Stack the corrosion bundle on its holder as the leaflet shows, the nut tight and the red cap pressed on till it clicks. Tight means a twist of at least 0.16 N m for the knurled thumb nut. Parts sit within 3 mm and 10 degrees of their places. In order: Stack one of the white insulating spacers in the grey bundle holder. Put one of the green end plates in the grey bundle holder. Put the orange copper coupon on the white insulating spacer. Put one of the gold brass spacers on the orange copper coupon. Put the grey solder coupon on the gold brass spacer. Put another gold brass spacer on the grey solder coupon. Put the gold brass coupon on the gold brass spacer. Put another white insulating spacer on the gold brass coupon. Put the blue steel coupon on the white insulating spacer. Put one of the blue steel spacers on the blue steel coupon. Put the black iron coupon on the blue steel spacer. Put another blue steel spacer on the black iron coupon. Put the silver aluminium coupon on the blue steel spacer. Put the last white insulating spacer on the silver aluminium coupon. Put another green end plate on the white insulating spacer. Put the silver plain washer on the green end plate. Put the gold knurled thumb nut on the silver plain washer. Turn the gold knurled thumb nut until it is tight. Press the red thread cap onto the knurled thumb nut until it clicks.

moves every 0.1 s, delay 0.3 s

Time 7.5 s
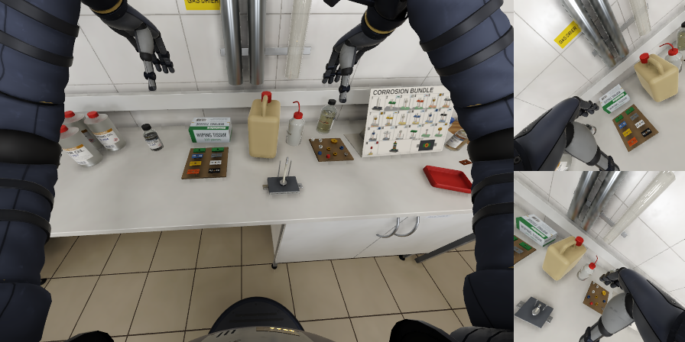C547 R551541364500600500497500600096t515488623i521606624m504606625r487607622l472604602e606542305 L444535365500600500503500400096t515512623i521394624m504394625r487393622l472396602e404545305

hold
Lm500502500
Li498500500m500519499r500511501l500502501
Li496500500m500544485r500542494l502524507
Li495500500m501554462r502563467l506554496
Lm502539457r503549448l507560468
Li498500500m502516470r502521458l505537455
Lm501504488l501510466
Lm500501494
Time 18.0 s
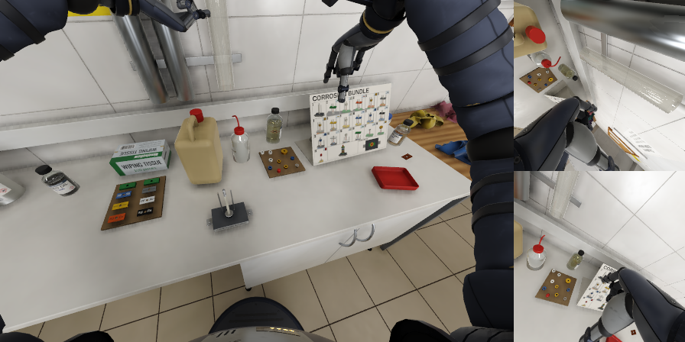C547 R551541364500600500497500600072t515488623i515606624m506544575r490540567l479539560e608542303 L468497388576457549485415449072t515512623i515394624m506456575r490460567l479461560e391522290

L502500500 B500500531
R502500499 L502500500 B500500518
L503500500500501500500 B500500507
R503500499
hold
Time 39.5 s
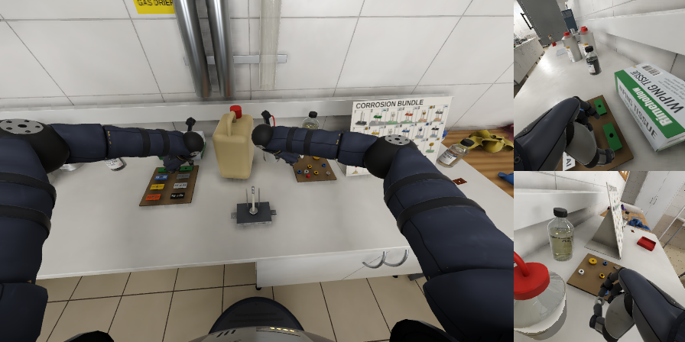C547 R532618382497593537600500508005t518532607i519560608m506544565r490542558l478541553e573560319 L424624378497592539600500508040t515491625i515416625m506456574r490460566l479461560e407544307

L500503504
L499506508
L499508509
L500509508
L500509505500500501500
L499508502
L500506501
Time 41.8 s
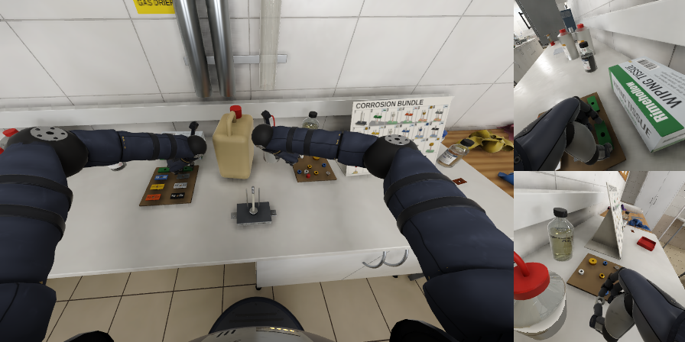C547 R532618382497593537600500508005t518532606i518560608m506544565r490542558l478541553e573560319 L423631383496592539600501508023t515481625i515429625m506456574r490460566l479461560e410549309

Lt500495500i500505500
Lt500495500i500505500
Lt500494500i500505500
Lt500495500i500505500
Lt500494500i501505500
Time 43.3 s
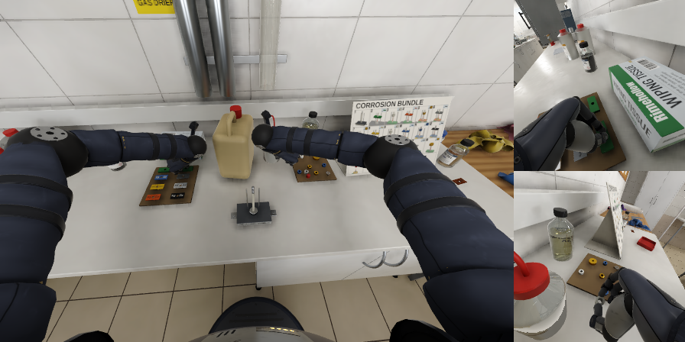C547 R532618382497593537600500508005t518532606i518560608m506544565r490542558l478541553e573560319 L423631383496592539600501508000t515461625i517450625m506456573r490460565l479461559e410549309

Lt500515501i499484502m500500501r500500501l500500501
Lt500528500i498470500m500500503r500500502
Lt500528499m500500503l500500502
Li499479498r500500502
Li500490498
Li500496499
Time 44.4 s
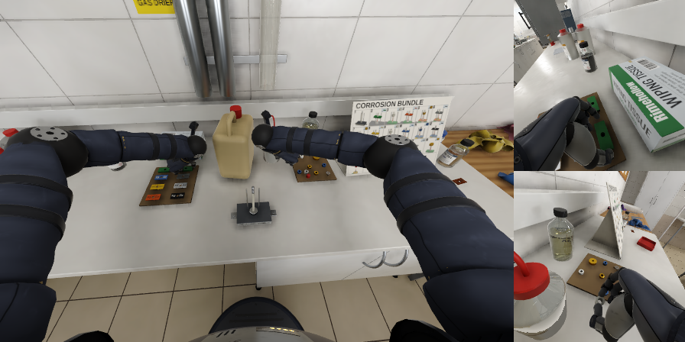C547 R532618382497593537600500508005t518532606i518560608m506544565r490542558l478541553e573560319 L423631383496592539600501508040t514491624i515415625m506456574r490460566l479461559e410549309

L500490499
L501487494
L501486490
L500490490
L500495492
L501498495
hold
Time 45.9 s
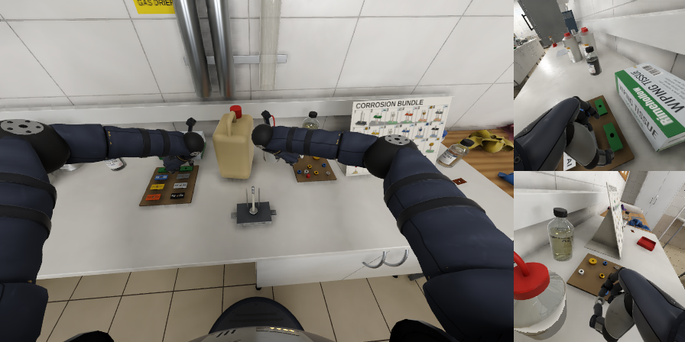C547 R532618382497593537600500508005t518532606i518560608m506544565r490542558l478541553e573560319 L424624378496592539600501508040t514491624i515415625m506456574r490460566l479461559e407544307

L500509508
L500509505
L499508503
L500506502
L500504500
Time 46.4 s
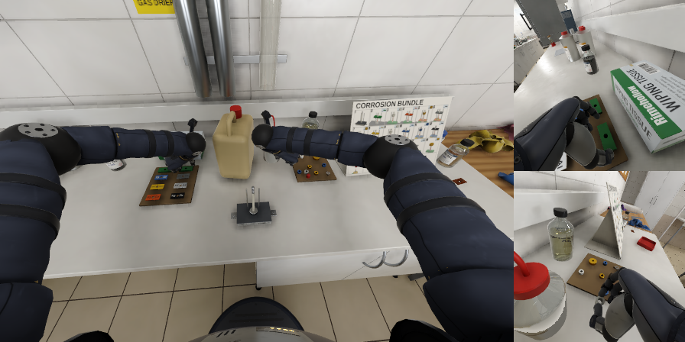C547 R532618382497593537600500508005t518532606i518560608m506544565r490542558l478541553e573560319 L424628382496592539600501508040t514491624i515415625m506456574r490460566l479461559e409547308

L500502500
hold
hold
Lt500494500i500505500
hold
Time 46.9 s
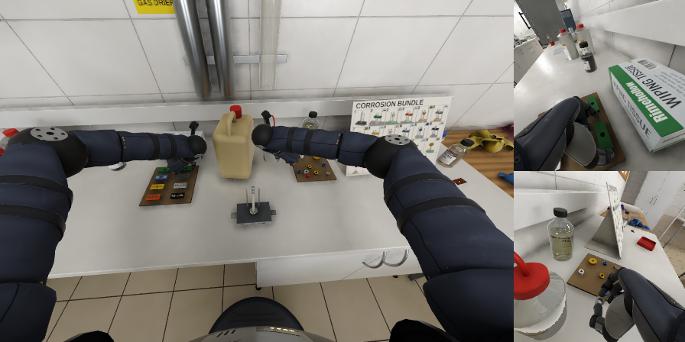C547 R532618382497593537600500508005t518532606i518560608m506544565r490542558l478541553e573560319 L423631383496592539600501508040t514491624i515415625m506456574r490460566l479461559e410549309

Lt500494500i500505500
Li500505500
Lt500497500i500505500
Lt500497500i500505500
Lt500496500i500505500
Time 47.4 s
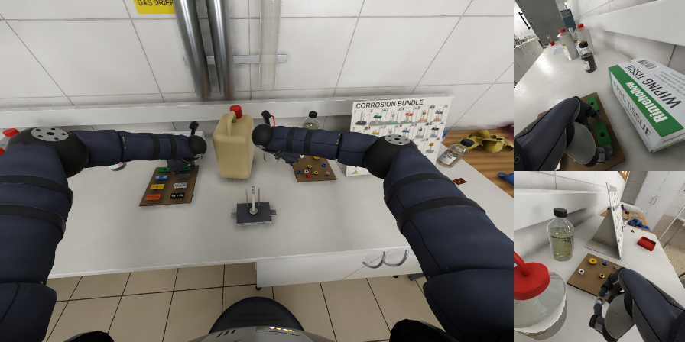C547 R532618382497593537600500508005t518532606i518560608m506544565r490542558l478541553e573560319 L423631383496592539600501508031t514485624i515421625m506456574r490460566l479461559e410549309

Li500505500
Lt500496500i500505500
Lt500496500i500505500
Li500505500
Lt500496500i500505500
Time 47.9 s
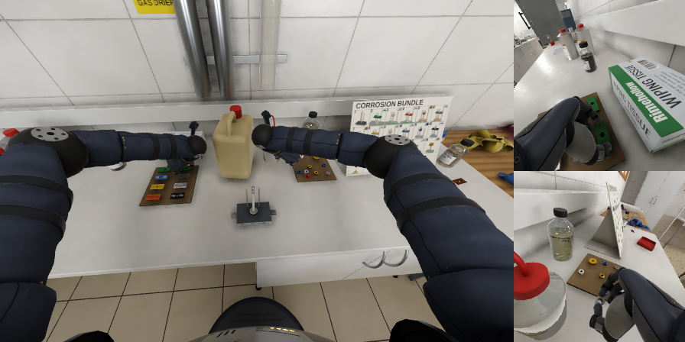C547 R532618382497593537600500508005t518532606i518560608m506544565r490542558l478541553e573560319 L423631383496592539600501508023t515480624i515428625m506456574r490460566l479461559e410549309

Lt500496500i500505500
Lt500496500i500505500
Lt500496500i500505500
Lt500496500i500505500
Lt500496500i500505500
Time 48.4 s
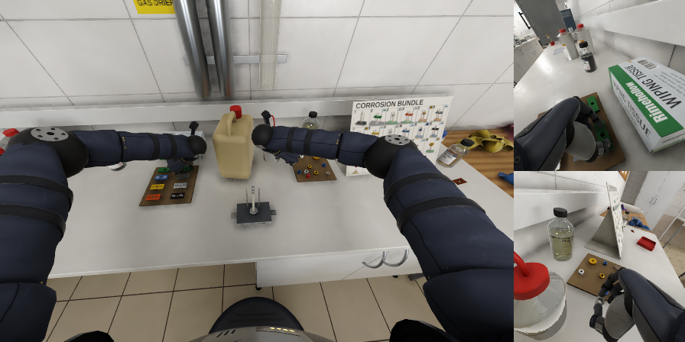C547 R532618382497593537600500508005t518532606i518560608m506544565r490542558l478541553e573560319 L423631383496592539600501508013t515474624i515436625m506456574r490460566l479461559e410549309

Lt500496500i500505500
Lt500496500i501506500
Lt500496500i501506500
Lt500496500i501505499
Lt500496500
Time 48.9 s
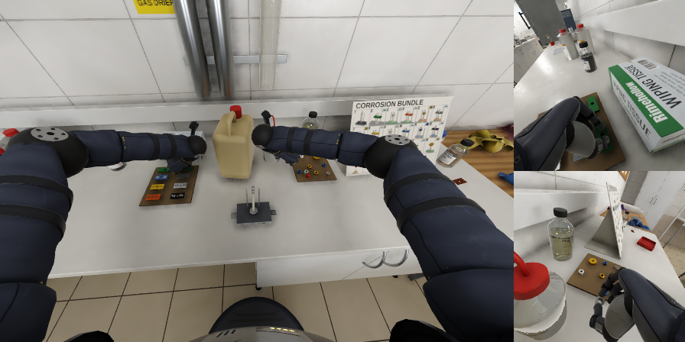C547 R532618382497593537600500508005t518532606i518560608m506544565r490542558l478541553e573560319 L423631383496592539600501508003t515468624i516443626m506456574r490460566l479461559e410549309

Lt500496500i500501500
Lt500495500
Lt500495500
Lt500495500
Lt501495498i501506498m500500499r500500499
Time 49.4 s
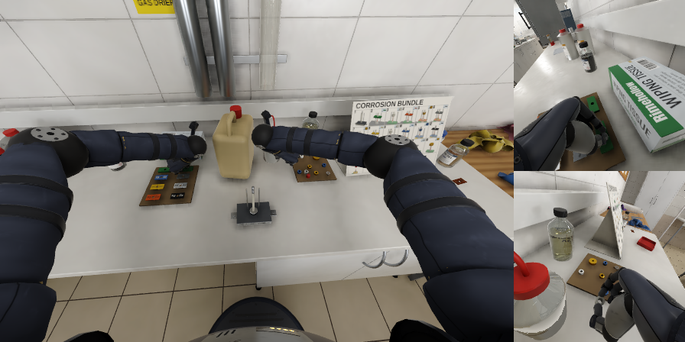C547 R532618382497593537600500508005t518532606i518560608m506544565r490542558l478541553e573560319 L423631383496592539600501508000t515462624i517448626m506456574r490460566l479461559e410549309

Lt501494498i501508498m500500498r500500498l500500499
Lt500503499i500498500
Lt500519501i499480502m500500501r499500500l501500500
Lt500527500i498469501r500500501l500500501
Lt500525500
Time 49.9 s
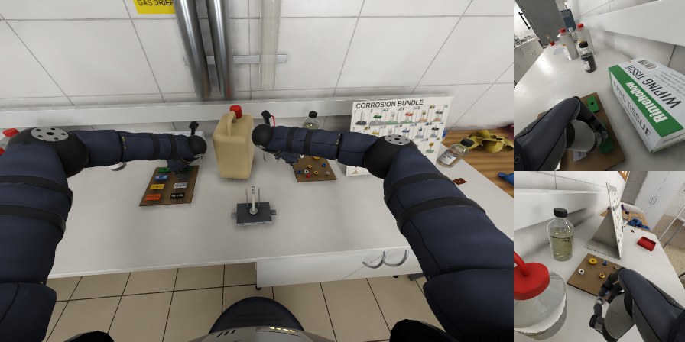C547 R532618382497593537600500508005t518532606i518560608m506544565r490542558l478541553e573560319 L423631383496592539600501508000t515460625i517449625m506456573r490460565l479461559e410549309

L500500499500500499500i499479497r500500501l500500501
Li500490497
Li500497499
hold
hold
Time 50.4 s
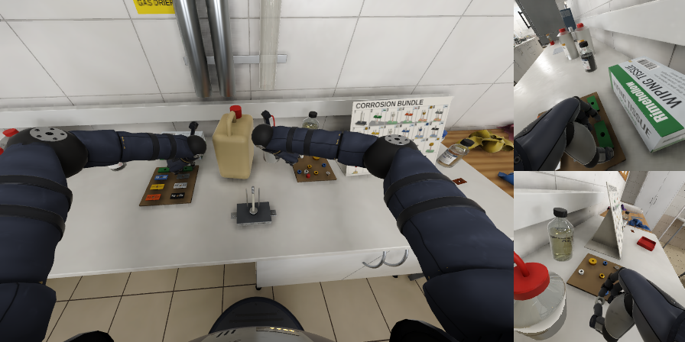C547 R532618382497593537600500508005t518532606i518560608m506544565r490542558l478541553e573560319 L423631383497592539600500508038t515489625i515416626m506456574r490460566l479461560e410549309

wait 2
L500501500
L499501500
L499502500
L499502500
L500502500
L500501500
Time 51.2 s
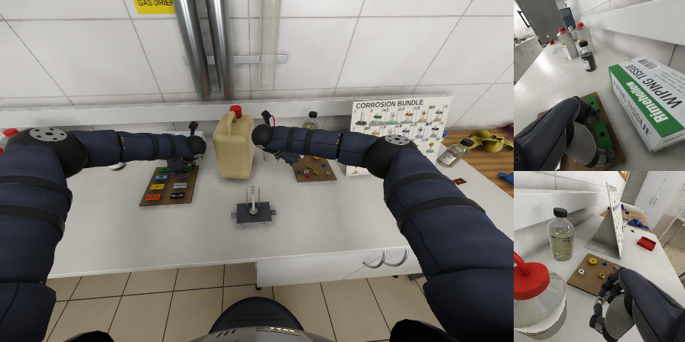C547 R532618382497593537600500508005t518532606i518560608m506544565r490542558l478541553e573560319 L423631383497592539600500508040t515491625i515416625m506456574r490460566l479461560e410549309

L500501500
L500501500t500496500i500504500
Li500505500
Lt500496500i500505500
Lt500497500i500505500
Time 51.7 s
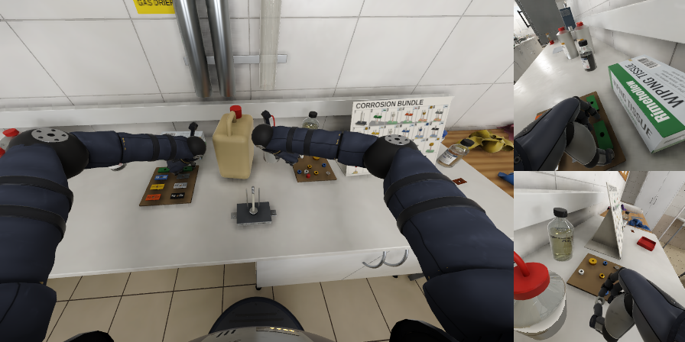C547 R532618382497593537600500508005t518532606i518560608m506544565r490542558l478541553e573560319 L423632383497592539600500508040t515491625i515416625m506456574r490460566l479461560e410550309

Lt500499500i500502500
Lt501495499i501506499m500500498r500500498l500500498
Lm500500497r500500497l501500497
Lt500493499i500507499m500500497r500500497
Lt500494500i500506500m500500497r500500497l501499497
R500499500 Lt500495500i500506500m500500497r500500497
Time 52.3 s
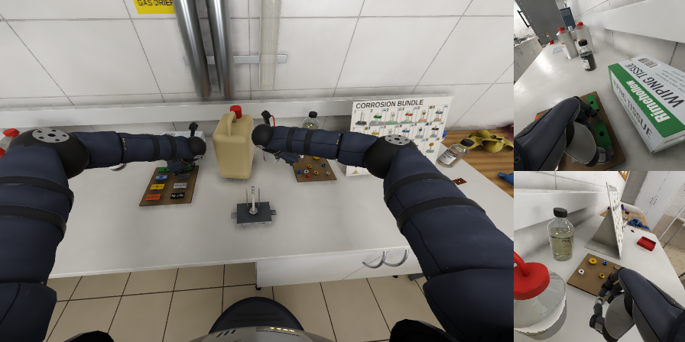C547 R532618382497593537600500508005t518532606i518560608m506544565r490542558l478541553e573560319 L423632383497592539600500508032t515487624i515422625m506456573r490460565l479461559e410550309

R500492500 L500497500m500500497r500500497l500500498
R500483500 L501492499m500500497r500499498l500500498
R500469500 L505482495m500500497r500499498l500499498
R500458500e502465501 L511474489e497480497
R500449500e499449499 L519468482r500499499
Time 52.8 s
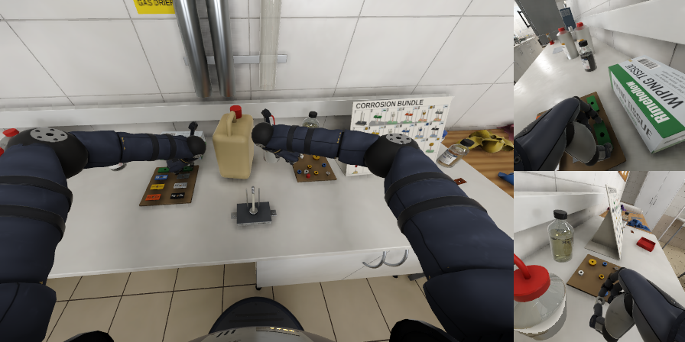C547 R532616382497593537600500508005t518532606i518560608m506544565r490542558l478541553e573559319 L423631383497592539600500508026t516482624i515427625m506456568r490460560l479460555e410550309

R500445499e497446496 L526466475
R500445499e496447492 L530467472
R500445500e495450489 L532468470
R501445500e494456488 L533469470
R500446500e492459486 L534470469
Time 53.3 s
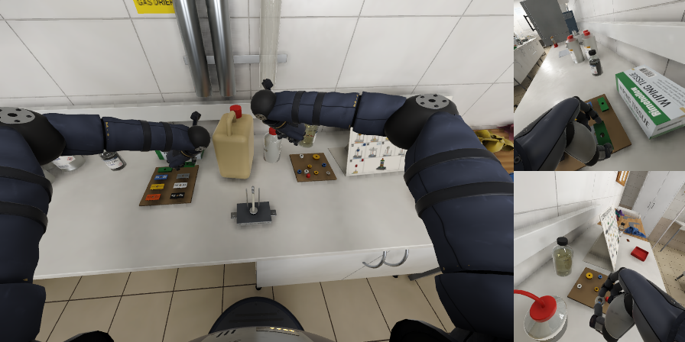C547 R532591382497593538600500508005t518532606i518560608m506544565r490542558l478541553e573539319 L433616374497592539600500508026t516482624i515427625m506456565r490458559l479459553e408539307

R500451500e493469488 L534471469
R500458500e495479491 L535472469
R500471500e496487494 L535474469e522473500
R501482500 L537475468e530464498
R501491500 L538476468e532469498
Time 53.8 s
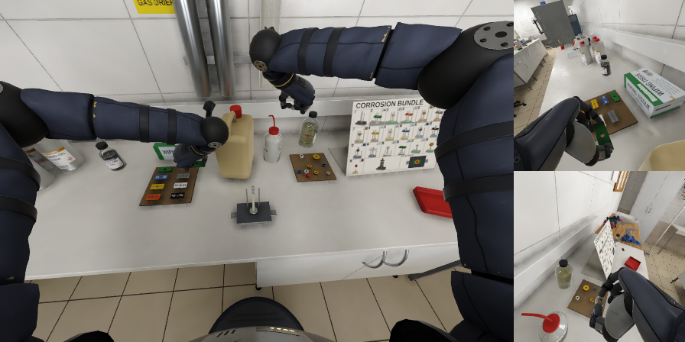C547 R532562382497593537600500508005t518532606i518560608m506544565r490542558l478541553e570516312 L450599357497592539600500508026t516482624i515427625m506456565r490458558l479459553e412529306

L540479468e529483501
L541484468
L542489469
L545495470
L546502473500500500500
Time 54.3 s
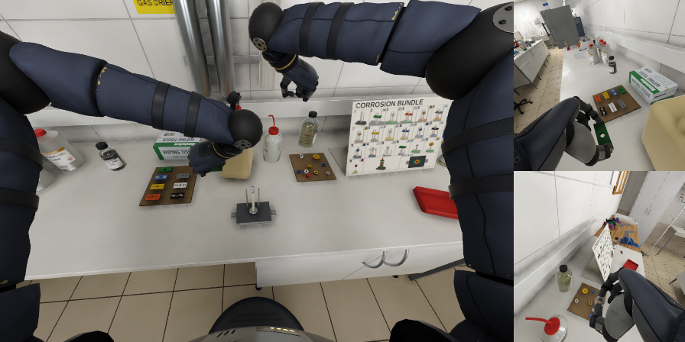C547 R532555382497593537600500508005t518532606i518560608m506544565r490542558l478541553e568512311 L470587340497592539600500508026t516482624i515427625m506456565r490458558l479459553e426515306

L541510478
L533514483e533516507
L523513490e520522509
L514510495e510523509
L506506498e504516506
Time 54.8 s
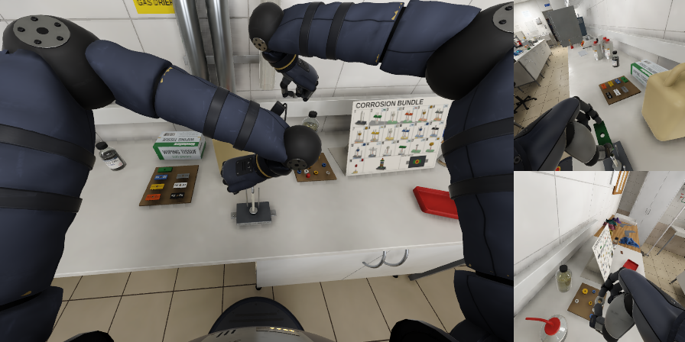C547 R532555382497593537600500508005t518532606i518560608m506544565r490542558l478541553e568512310 L493587326496592539600501508026t516482624i515427625m506456565r490458558l479459553e447515309

Le500505502
hold
hold
hold
hold
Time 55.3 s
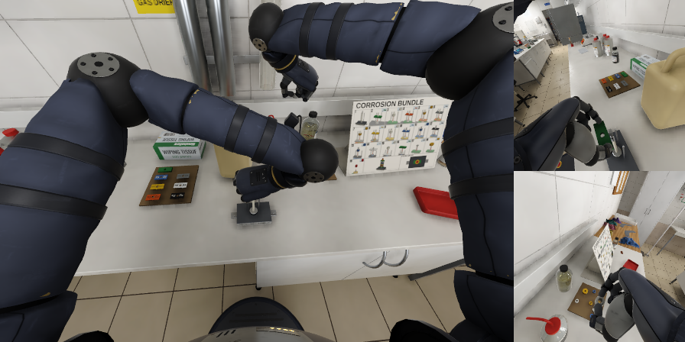C547 R532556382497593537600500508005t518532606i518560608m506544565r490542558l478541553e569512310 L499591324497592539600500508026t516482624i515427625m506456565r490458558l479459553e453524312

hold
L500499504500500499500
L500498509500501498500
L499499510500501497500
Rt499501499i501495497 L499501508500501497500e496494498
L500503505500500498500e501490496
L500503502501500498500e501492497
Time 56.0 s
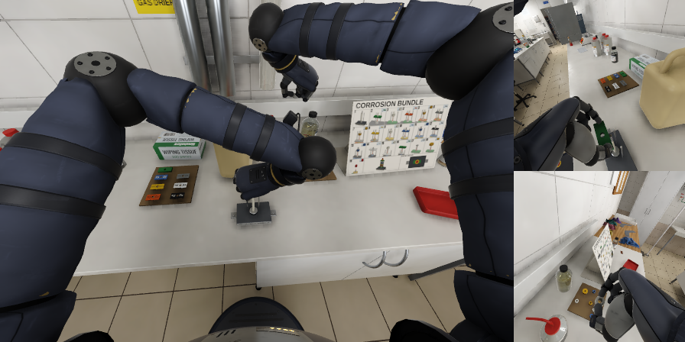C547 R532556382497593537600500508005t518532606i518560608m506544565r490542558l478541553e568512310 L499591326499592539600498507026t516482624i515427625m506456565r490458558l479459553e451523312

L500503500
L500503500
L500505500
L500506500e500510503
L500508499e499511504
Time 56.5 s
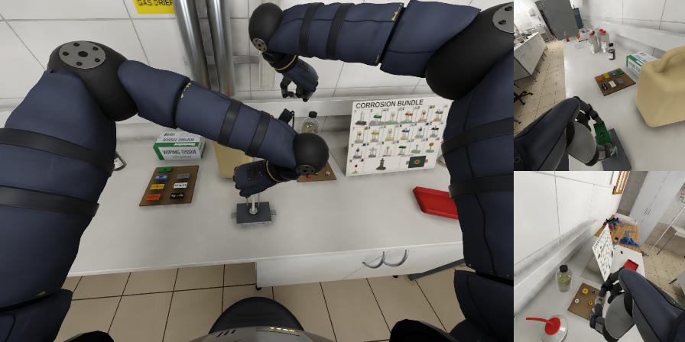C547 R532556382497593537600500508005t517532606i518560608m506544565r490542558l478541553e568512310 L498592328502592540600495506026t516482624i515427625m506456565r490458558l479459553e451521311

L500509499e500509503
L500511499e500511504
L500513499e500516505
L500515500500500501500e500520506
R500500500 L500517500e501524506
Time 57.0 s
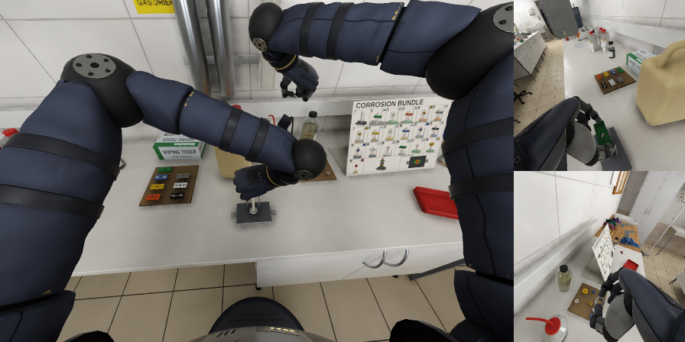C547 R532556382497593537600500508005t517532606i518560608m506544565r490542558l478541553e569512310 L498596328502592540600495506026t516482624i515427625m506456565r490458558l479459553e451524313

L501520500500500502500e503529506
L501524500500500503500e502535506
L501529500500500503500e502540505
L500531500500500502500e502538503
L500530500e502529501
